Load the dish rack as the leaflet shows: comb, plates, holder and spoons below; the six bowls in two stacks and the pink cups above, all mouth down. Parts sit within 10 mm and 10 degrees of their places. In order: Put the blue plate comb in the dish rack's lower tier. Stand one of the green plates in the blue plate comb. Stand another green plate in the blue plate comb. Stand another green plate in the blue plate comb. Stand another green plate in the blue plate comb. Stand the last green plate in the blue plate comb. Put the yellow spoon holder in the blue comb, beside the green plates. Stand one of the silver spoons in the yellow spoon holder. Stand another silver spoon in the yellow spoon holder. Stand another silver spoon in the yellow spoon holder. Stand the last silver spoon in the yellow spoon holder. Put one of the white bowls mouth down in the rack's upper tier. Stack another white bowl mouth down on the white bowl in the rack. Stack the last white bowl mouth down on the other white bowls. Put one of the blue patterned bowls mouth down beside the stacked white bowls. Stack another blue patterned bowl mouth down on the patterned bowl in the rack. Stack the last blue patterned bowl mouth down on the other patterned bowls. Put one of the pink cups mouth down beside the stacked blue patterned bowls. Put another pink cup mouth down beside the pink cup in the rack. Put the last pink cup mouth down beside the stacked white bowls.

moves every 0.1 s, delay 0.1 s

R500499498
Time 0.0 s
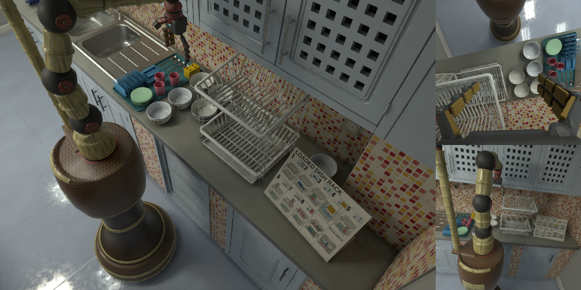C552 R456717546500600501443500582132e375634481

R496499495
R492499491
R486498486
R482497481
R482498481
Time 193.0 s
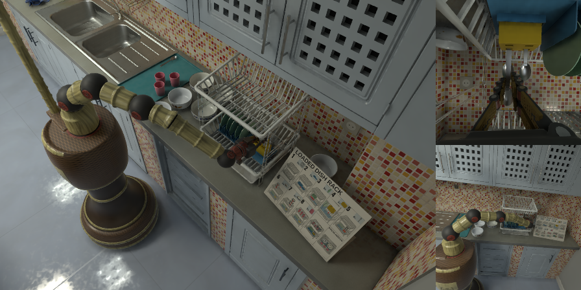C552 R557802502569526568429507570012e418744491

R497508498
R497504498
hold
hold
R497497500
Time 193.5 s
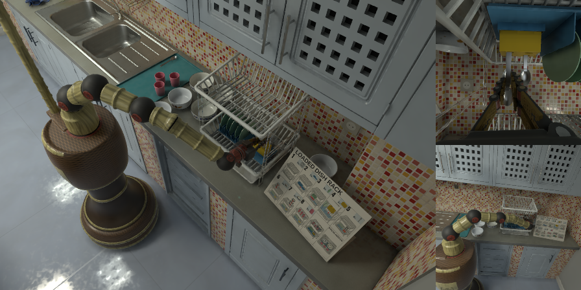C552 R556806501569526568429507570012e418746490

hold
R498498500
hold
hold
R498497499
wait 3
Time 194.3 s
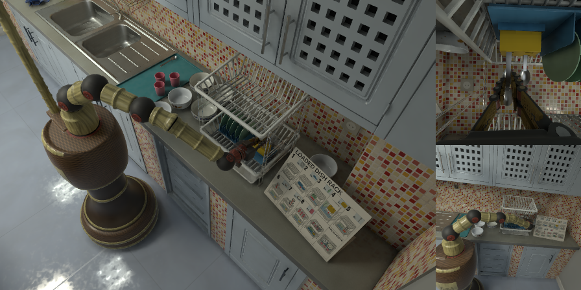C552 R556806501569526568429507570012e418746490

R497505500
R497513500
R498518500
R498516500500500500525
R498508500
hold
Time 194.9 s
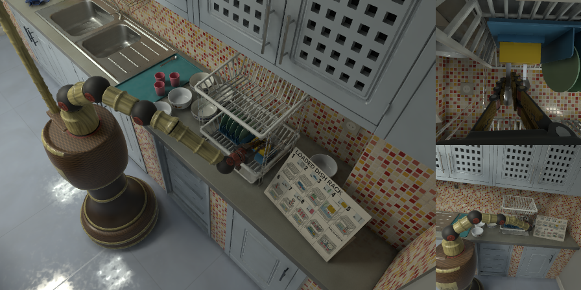C552 R556813501569526568429507570012e419751489

hold
hold
hold
hold
hold
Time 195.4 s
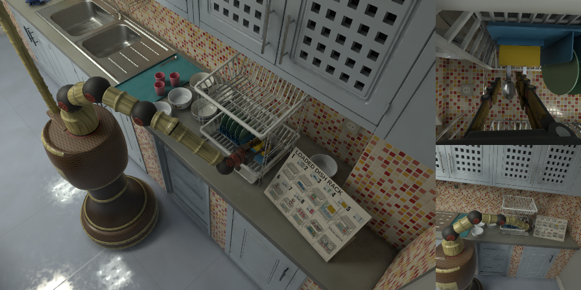C552 R556814501569527568429507570038e419751489

hold
hold
R491493494
R483488486
R475479478
R471473474500500500496
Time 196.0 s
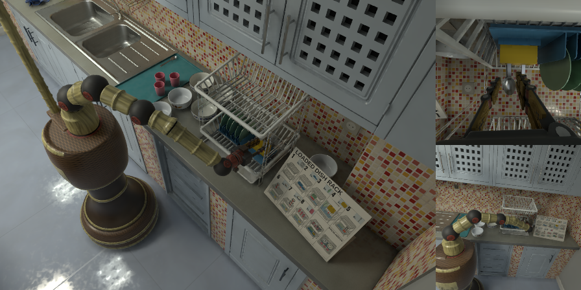C552 R552811497569526568429507570038e417748488

R466472475499499501500
R461476482498499502500
R455486496495498505500
R449495512492497509500
R446501520491497511500
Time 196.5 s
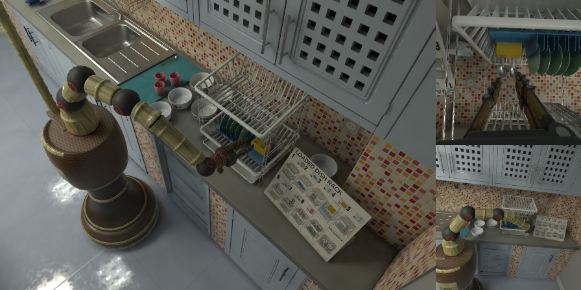C552 R532802489567533567428507569034e406730485

R445503522490497511500
R446505523490497511500
R446505524490496512500
R447505526490496512500
R448504527490497512500
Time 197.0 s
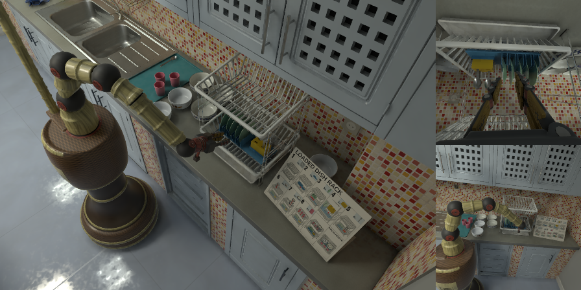C552 R504804500556556561425504565034e390708495

R449505530490498511500
R451505532489498511500
R453506535489498511500
R456504538489498511500
R458505541490498510500
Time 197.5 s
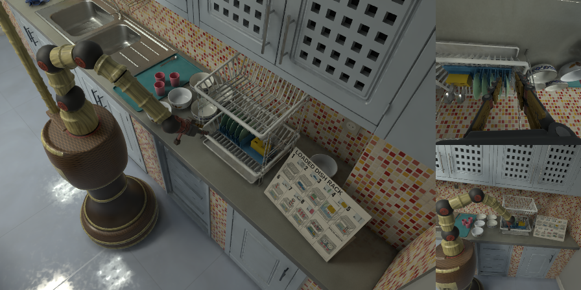C552 R481808515544574551423503564034e374692509

R462504543490499510500
R465504546491499509500
R469503548491499508500
R472504551492500507500
R476502552493500506500
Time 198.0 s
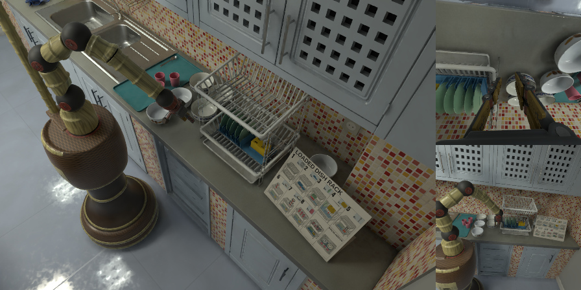C552 R461811538531588537422501563034e363682523

R478501553494500505500
R480500553495500504500
R481500553496500503500
R482500554496500503500
R483499554497500503500
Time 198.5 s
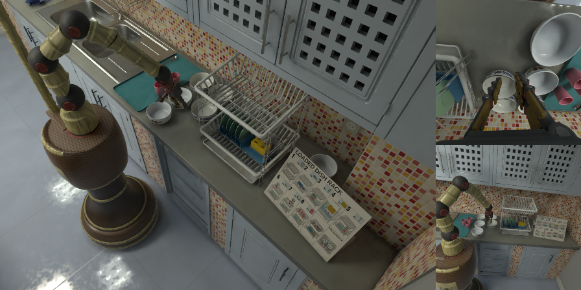C552 R449813569523594525422503563034e360676535

R484499555497500503500
R484500555497500502500
R484500555498500502500
R484500554498500502500
R485500554
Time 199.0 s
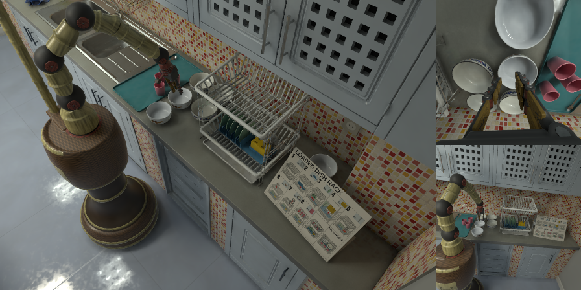C552 R441814599519596518422504563034e361675547

R484501554499500502500
R484502554498500502500
R485503554498501502500
R484505553498501502500
R484506553498500503500
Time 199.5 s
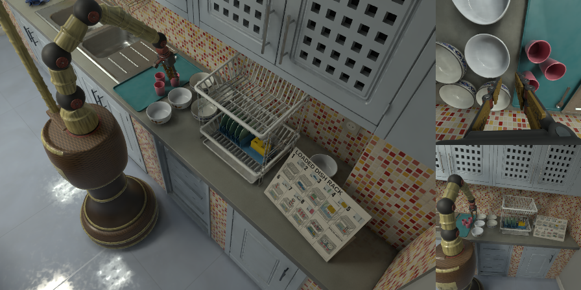C552 R433816628517598513423505563034e363679563

R484507552498500503500
R485509552498501503500
R485510552498501503500
R485512551498501504500
R486513551498502504500
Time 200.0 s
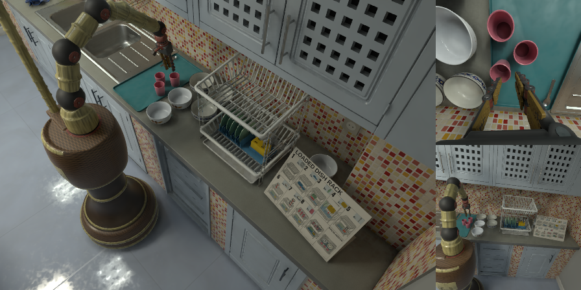C552 R424821657511599507423505564034e366689582

R486515550498502504500
R486516550497502505500
R487518550497502505500
R487519550497502505500
R487520549497502506500
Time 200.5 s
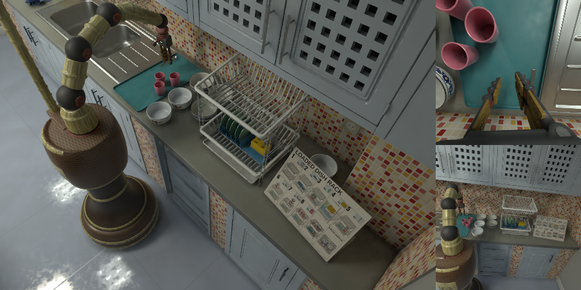C552 R417830685503600499426503567034e369706603

R488519546497502506500
R490517538498502505500
R492512528499502503500
R496505514
R499499502501500501500
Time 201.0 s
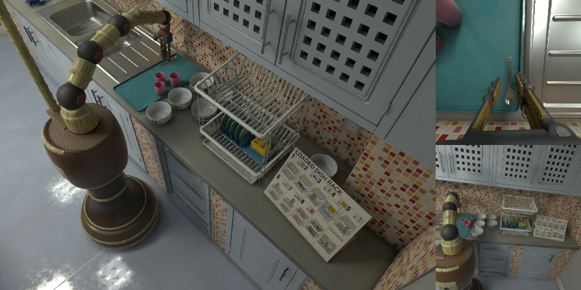C552 R411840706494600493428501569034e372732621

hold
hold
hold
hold
R500499499
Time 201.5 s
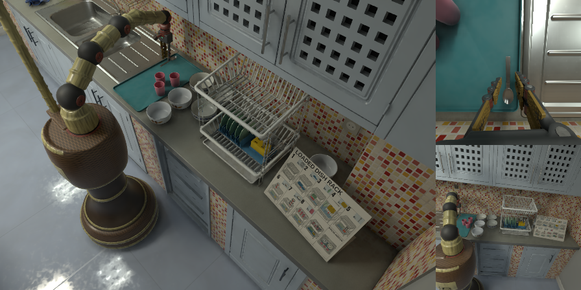C552 R411839706494600494428500569034e372733621

R501499498
hold
R501498497
hold
hold
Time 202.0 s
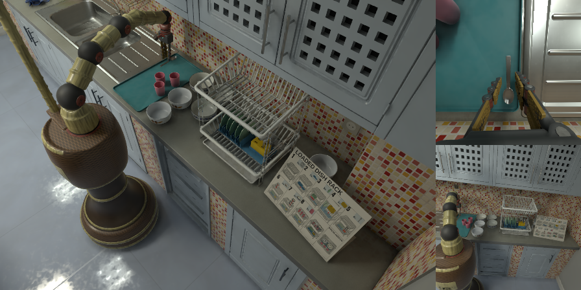C552 R412840706494600494428500569034e372733621

R507503496505502495487
R513507495509504491500
R511507494508504492500
R506507496504502495500
R504507497
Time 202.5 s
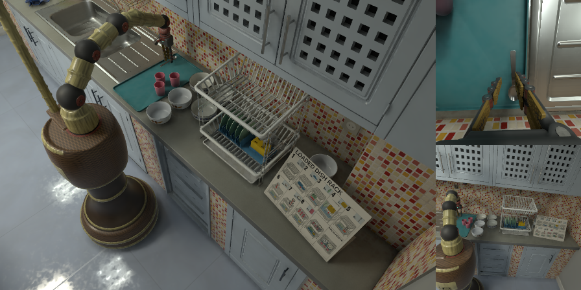C552 R416843704503600503431500573033e371728618

R503505496
R504496495
R502490494499500501513
R494483498495500506500
R486481502491500510500
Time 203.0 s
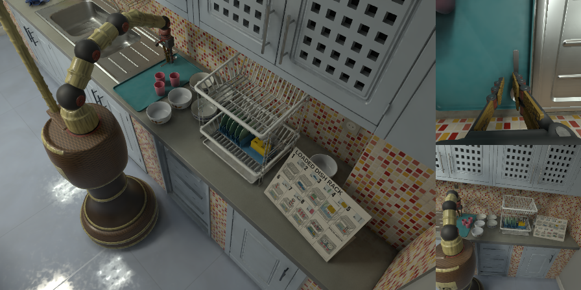C552 R417843703503600502431500573021e372727617

R488487502493500508500
hold
hold
hold
R500497498
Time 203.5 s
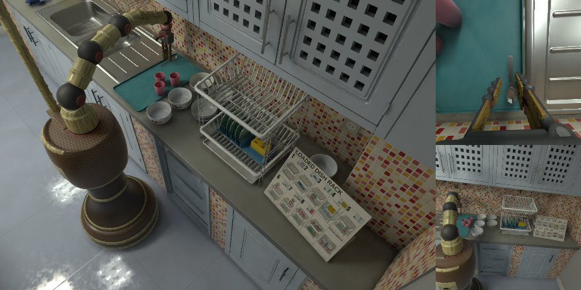C552 R414839704494600494431500572034e373731620

hold
hold
hold
hold
hold
hold
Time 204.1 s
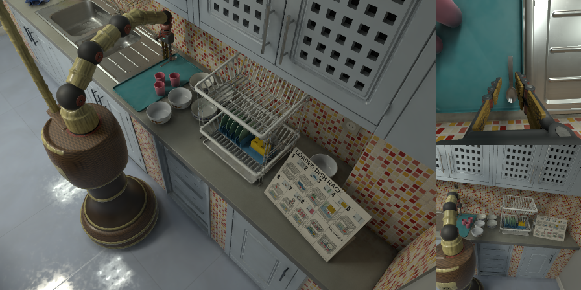C552 R414839704494600494431500573034e373732620

R499498498
R499497497
hold
hold
hold
R501503502500500500487
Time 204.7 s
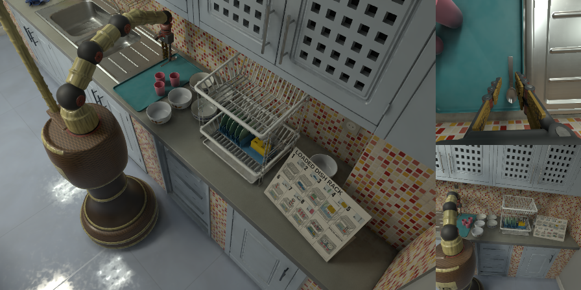C552 R413839704494600494431500573034e373731620

R502508505
R502511506
R502510505
R501508503
R500507500
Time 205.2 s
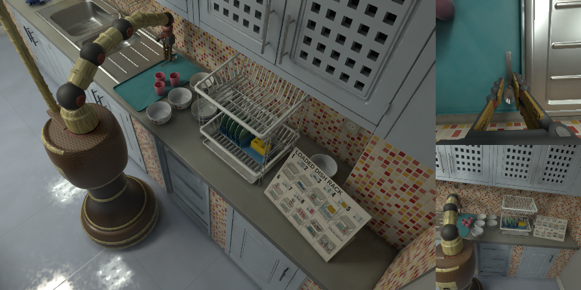C552 R415844707493600494431500573021e374738622

R500506499
R499506498
R499504498500501500500
hold
hold
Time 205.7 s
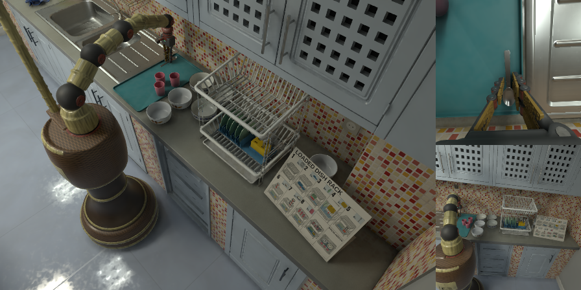C552 R414846708494600494432500573020e374741623

R500502498500500500480
hold
hold
R500502497499500500500
hold
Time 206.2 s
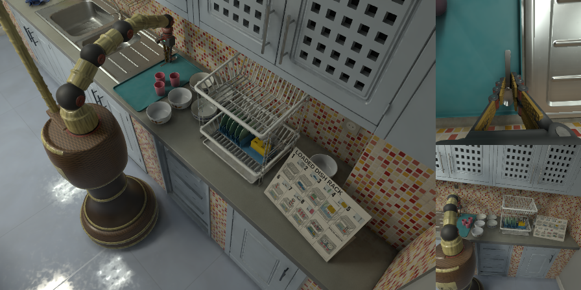C552 R414847708494600495432499573013e374741623

hold
R500500496
R501495496
R500488496
R500477497
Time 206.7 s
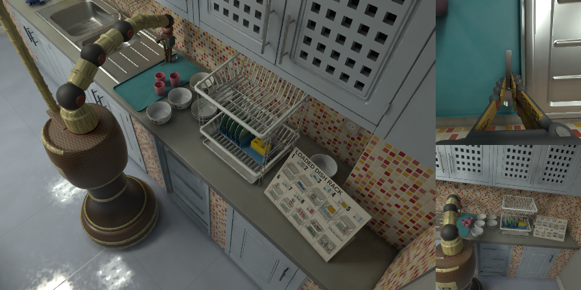C552 R415846707494600494432500573012e374741623

R499471498
R499473498
R499480498
R500490498
R500496499
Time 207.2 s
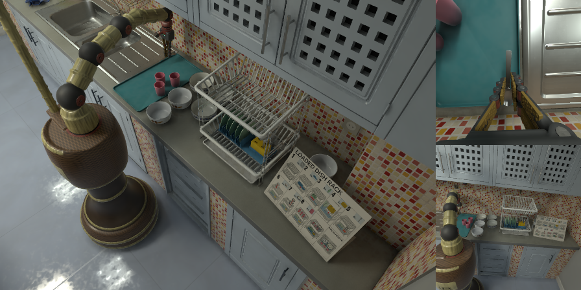C552 R414835707494600494432500573012e373734622

hold
hold
R503492486501500500500
R507488473502499500500
R511481460503499501500
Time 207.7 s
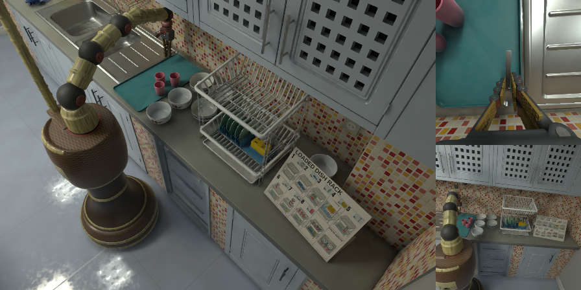C552 R415834704494600494431500573012e373732620

R513479451503499501500
R514479448503499501500
R514481447502499501500
R513483447502499501500
R512484446502498500500
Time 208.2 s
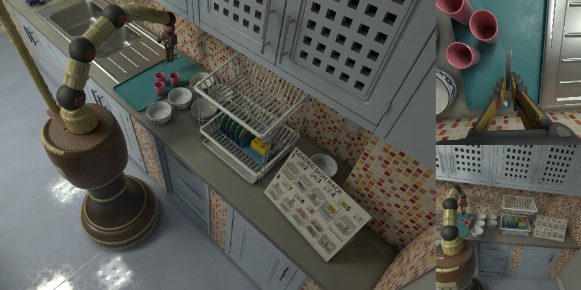C552 R423825679493600501430494571012e375709603

R512485445503498500500
R511485445503498500500
R511487445504498499500
R510489445504498498500
R509490445504498498500
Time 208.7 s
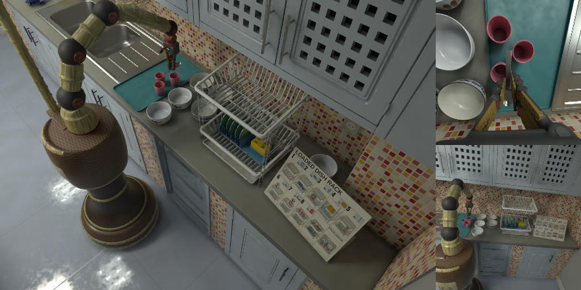C552 R429818650494599508427490568012e374692583

R509490445504498498500
R509491444504498498500
R509492443504498498500
R509493444505498497500
R508493444505498496500
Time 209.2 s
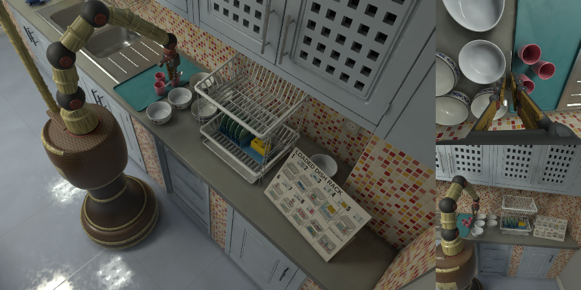C552 R434814621497599517425487564012e370681563

R507493444506498496500
R507494444506498496500
R507494445506498495500
R507494445506499495500
R507493445506499495500
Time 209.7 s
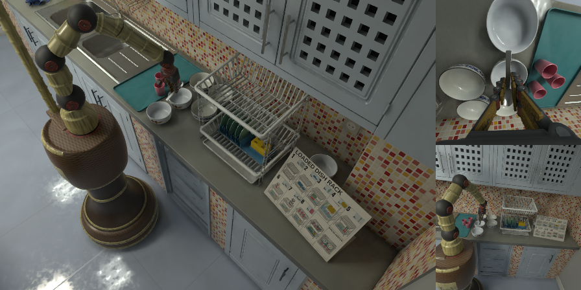C552 R438812592505596529421486560012e364676545

R508493445507498494500
R509493445507498493500
R510493445507499493500
R511492446508500492500
R512492447508500492500
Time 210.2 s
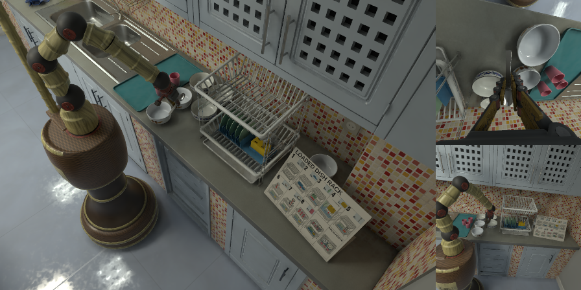C552 R444809562515589543418487556012e358676531

R515491447509500491500
R518491448509500490500e510508477
R522490450510501489500
R525489453510502489500
R529489456510502489500
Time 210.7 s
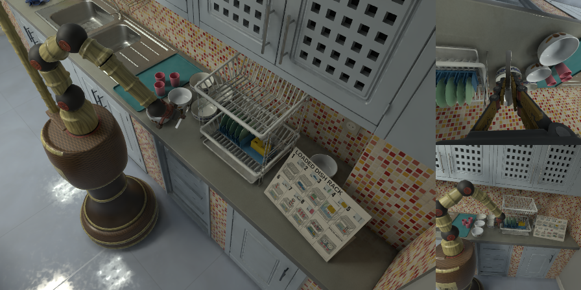C552 R454804535530576558417491555012e360680518

R534488459510503489500
R539489463510504489500
R543490467509504488500
R547491472508504489500
R549491476508505490500
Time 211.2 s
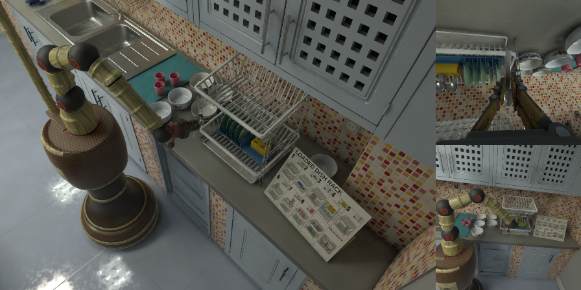C552 R475799514546557568418497557012e372690504

R551492480507505491500
R552494483506505491500
R553495486506505492500
R554495487506506492500
R554496489505506493500
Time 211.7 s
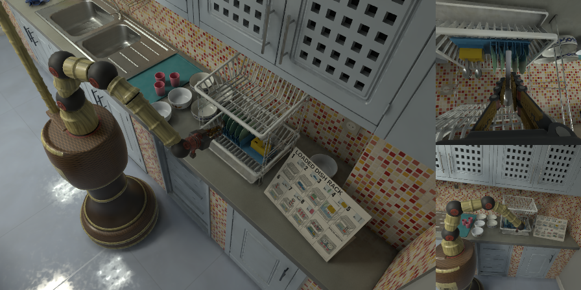C552 R503797504558541571422501563012e388704495

R554497490504505493500
R554497491504505493500
R553498493504505494500
R547500501504504495500
R540503510502503496500
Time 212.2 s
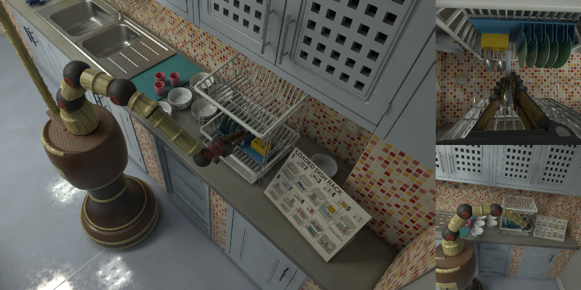C552 R532796498566529569427505568012e403721490

R532507520
R527508525
R520507524
R514505519
R507501511501501500500
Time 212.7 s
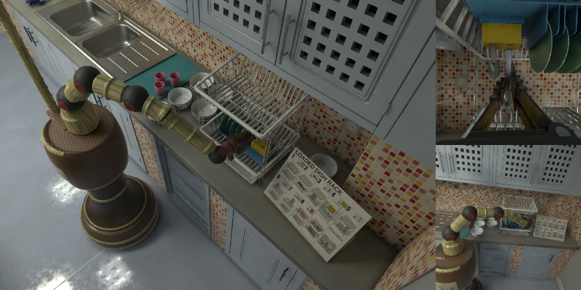C552 R547801508568526568428506570012e413733493

R501499505
hold
R498498501
hold
hold
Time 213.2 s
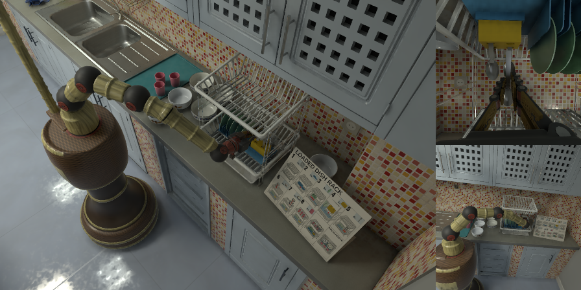C552 R549802509569526568429505570012e414734495

R498498502
R497498503
hold
hold
hold
